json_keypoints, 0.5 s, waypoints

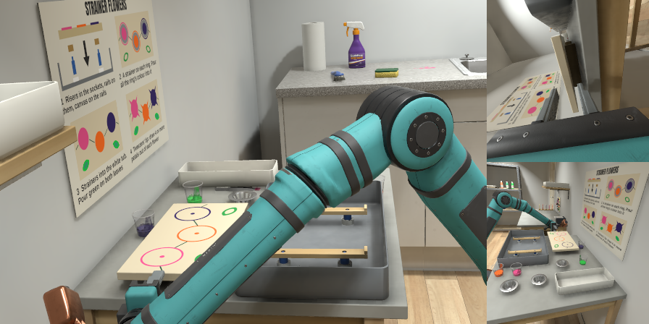R 815 128 39, -1 -100 0, 0 0 -100, 37. Camera 543 1062 550, 10 -95 -29, -99 -8 -8
{"arm": {"points": [815.6, 247.7, 39.6, 814.9, 127.6, 67.6, 815.0, 127.8, 10.8]}}

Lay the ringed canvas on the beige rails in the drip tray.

{"arm": {"points": [816.1, 197.3, 40.9, 815.9, 77.1, 68.6, 815.9, 77.5, 11.7]}}
